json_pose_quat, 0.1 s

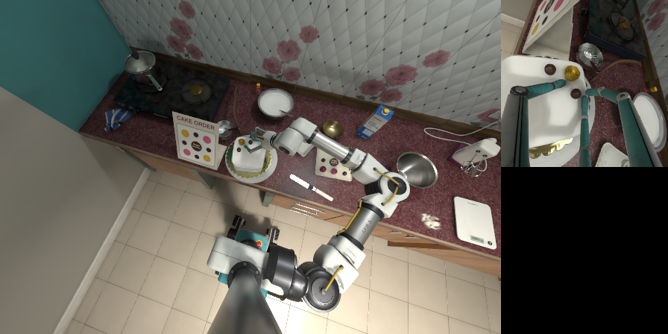R 557 154 149, 31 59 -74, 93 -36 10, 31, tips 0 -49 200, 7 4 200, -7 5 199. Base. Camera 115 12 959, 34 12 -93, 32 -95 0
{"arm": {"position": [0.557, 0.154, 0.149], "rotation": [0.164, -0.761, -0.540, -0.320], "gripper": 0.031, "thumb": [0.000, -0.049, 0.200], "index": [0.007, 0.004, 0.200], "middle": [-0.007, 0.005, 0.199]}, "base": [0.000, 0.000, 0.000]}

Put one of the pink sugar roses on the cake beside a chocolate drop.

{"arm": {"position": [0.558, 0.154, 0.161], "index": [0.007, 0.005, 0.200]}}
